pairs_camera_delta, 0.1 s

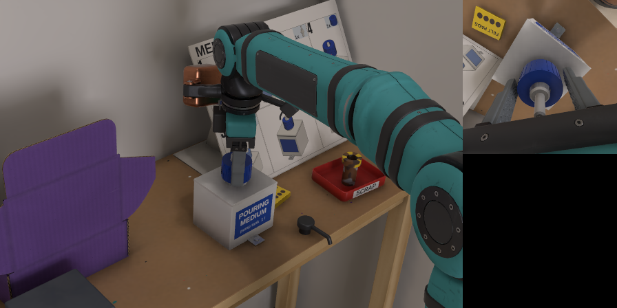R 9 22 1274, -5 84 55, 3 55 -84, 62. Camera 1639, 5 -84 -54

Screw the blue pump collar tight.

position x=+0 y=+0 z=+0 rotation rx=+1.3 ry=-22.4 rz=-14.5
